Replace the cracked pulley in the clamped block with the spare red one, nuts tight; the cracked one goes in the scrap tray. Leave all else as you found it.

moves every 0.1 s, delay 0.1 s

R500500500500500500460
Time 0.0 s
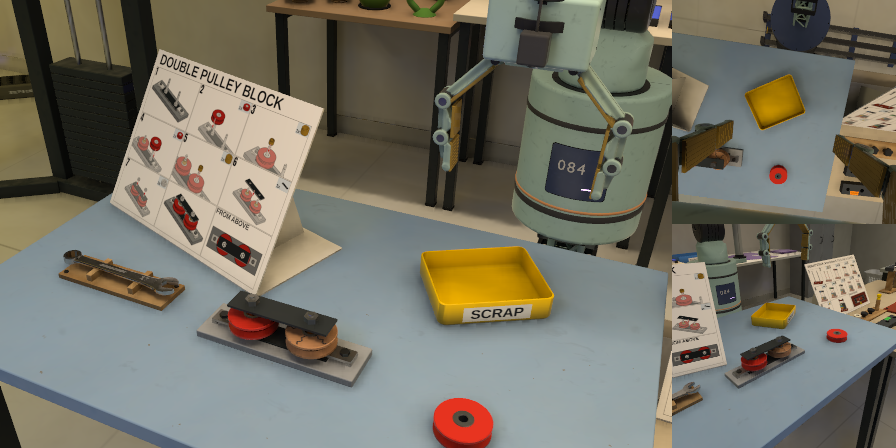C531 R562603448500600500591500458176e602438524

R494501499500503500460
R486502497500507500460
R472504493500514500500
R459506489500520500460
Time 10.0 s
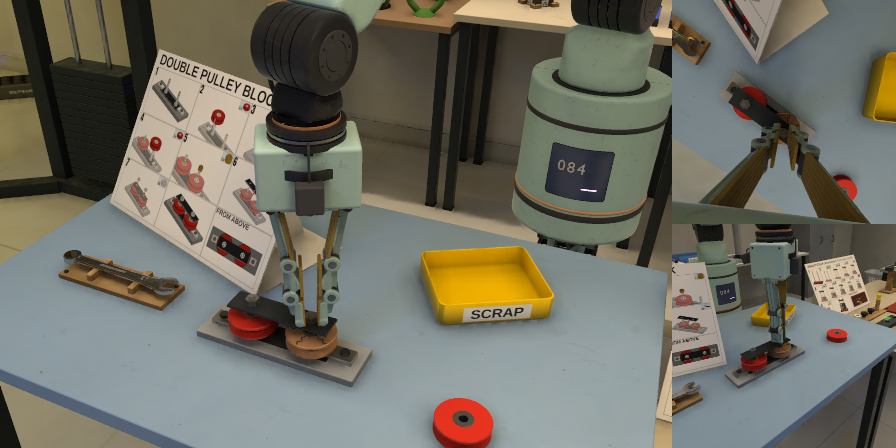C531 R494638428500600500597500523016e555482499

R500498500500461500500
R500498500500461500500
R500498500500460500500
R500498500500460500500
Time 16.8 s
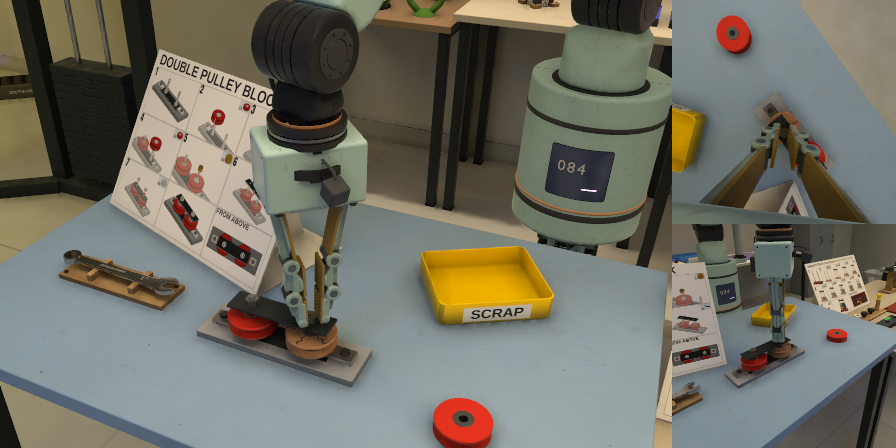C531 R494638428500600500407500463016e555482499

R500499500500459500500
R500499500500459500500
R500499500500459500500
R500499500500459500500
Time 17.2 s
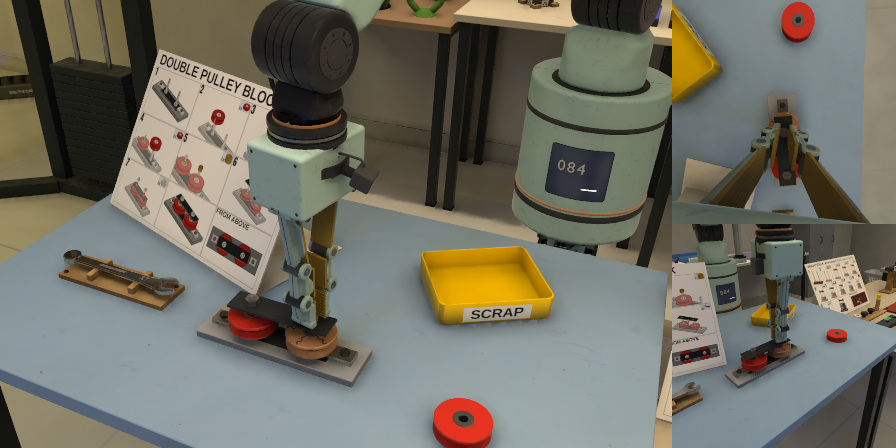C531 R494638428500600500453500411016e555482499

R500499500500459500500
R500499500500459500500
R500499500500459500500
R500499500500459500500
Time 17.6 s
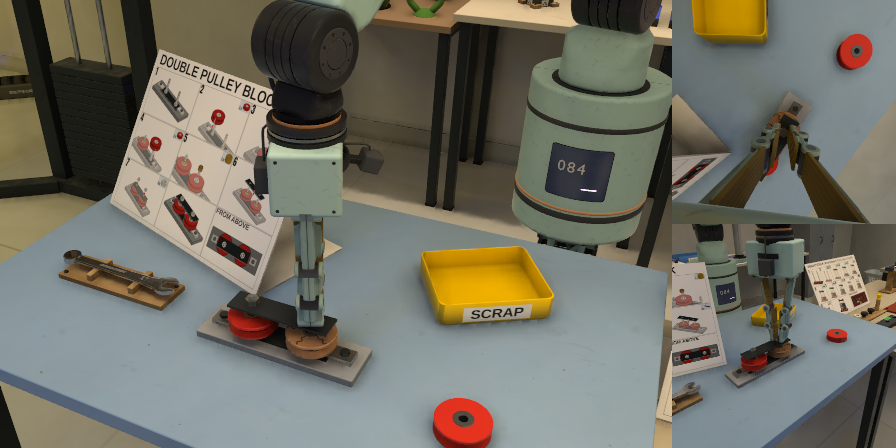C531 R494638428500600500514500401016e555482499

R500499500500459500500
R500499500500459500500
R500499500500459500500
R500499500500459500500
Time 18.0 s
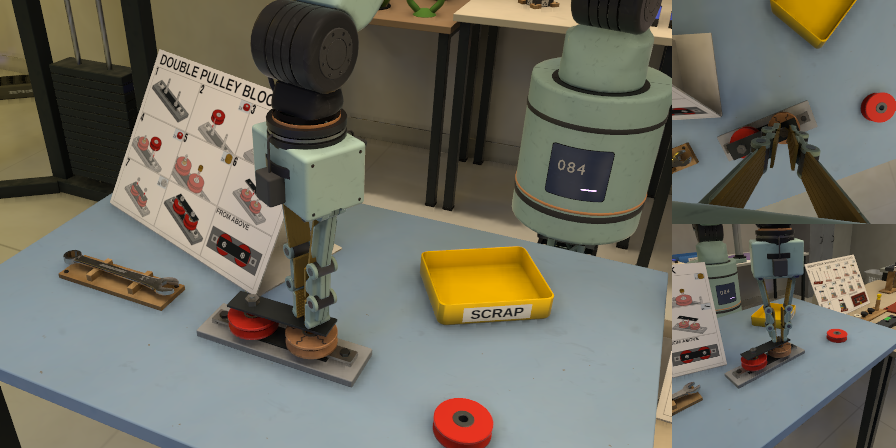C531 R494638428500600500569500428016e555482499

R500499500500459500500
R500499500500459500500
R500499500500459500500
R500499500500460500500
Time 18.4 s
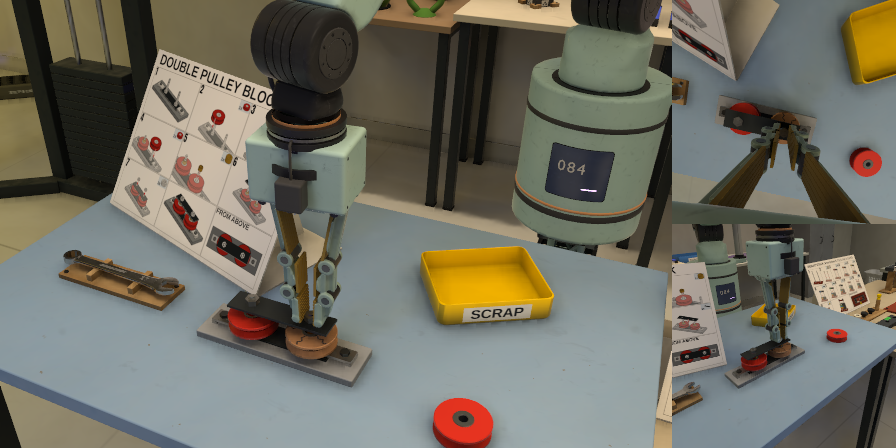C531 R494638428500600500597500474016e555482499

R500499500500459500500
R500499500500459500500
R500499500500459500500
R500499500500459500500
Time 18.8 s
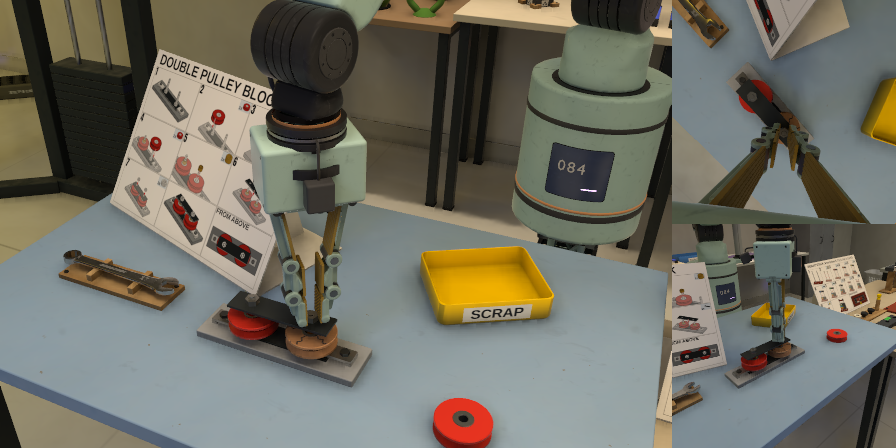C531 R494638428500600500594500535016e555482499

R500499500500459500500
R500499500500459500500
R500499500500459500500
R500499500500459500500
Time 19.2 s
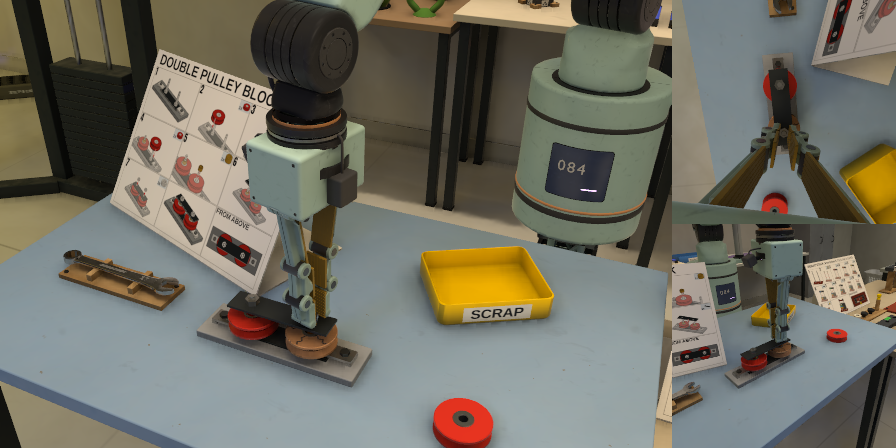C531 R494638428500600500549500587016e555482499

R500499500500459500500
R500499500500459500500
R500499500500459500500
R500499500500459500500
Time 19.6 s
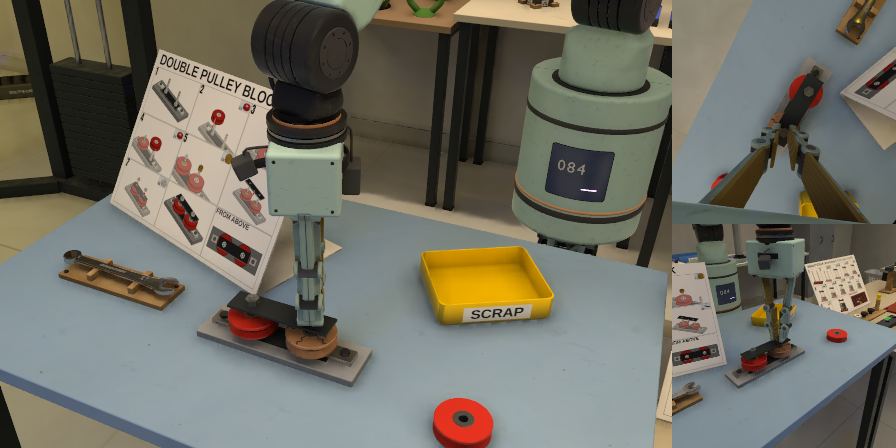C531 R494638428500600500488500599016e555482499

R500499500500460500500
R500499500500460500500
R500499500500473500500
R500499500500489500500
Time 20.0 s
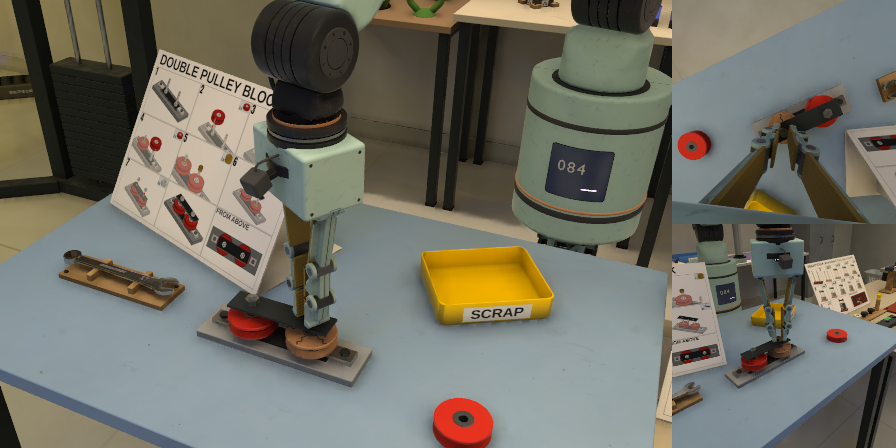C531 R494638428500600500439500579016e555482499

hold
hold
R500499500500501500512
hold
R500499500500500500500
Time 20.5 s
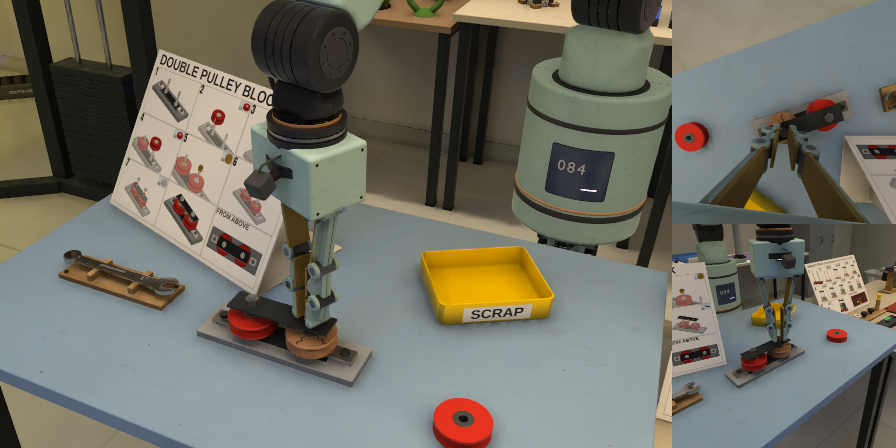C531 R494638428500600500438500579017e555482499

R500500500
R500501500500501500500
R500501500500514500500
R500500500500530500500
